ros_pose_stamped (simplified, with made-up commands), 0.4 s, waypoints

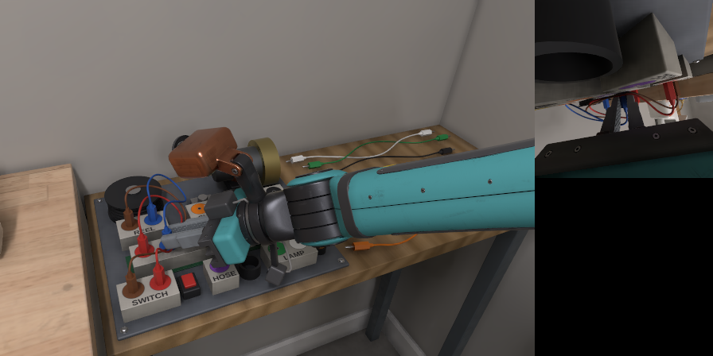R 508 439 45, 34 84 -43, -93 38 0, 12. Camera 52 408 461, 80 -18 -57, -18 -98 5
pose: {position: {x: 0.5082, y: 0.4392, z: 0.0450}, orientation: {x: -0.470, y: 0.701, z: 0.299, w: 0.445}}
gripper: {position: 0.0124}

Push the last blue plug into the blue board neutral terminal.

pose: {position: {x: 0.5089, y: 0.4394, z: 0.0469}, orientation: {x: -0.473, y: 0.708, z: 0.291, w: 0.436}}
gripper: {position: 0.0000}
